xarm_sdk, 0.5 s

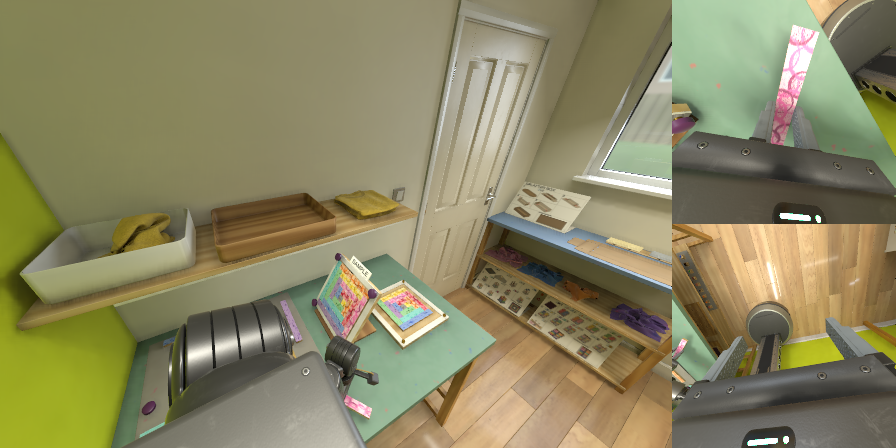R 459 -279 454, 0 0 -100, 0 -100 0, 110. L 283 381 67, 0 0 -100, -82 -57 0, 25. Base. Head 61 28. Camera 95 80 849, 43 77 -47, 87 -49 0
right.set_servo_cartesian([458.7, -278.8, 453.9, 180.0, 0.0, 0.0])
right.set_gripper_position(850)
left.set_servo_cartesian([283.4, 381.3, 67.1, -179.8, -0.1, -55.0])
left.set_gripper_position(190)
base.move(0.0, 0.0, 0.0)
head.move(60.9, 28.0)

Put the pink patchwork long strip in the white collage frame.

right.set_servo_cartesian([458.6, -278.7, 454.0, 180.0, -0.1, 0.0])
left.set_servo_cartesian([283.4, 381.3, 67.2, -179.8, -0.1, -55.0])
left.set_gripper_position(140)
base.move(30.7, 0.0, 0.1)
head.move(60.8, 28.1)
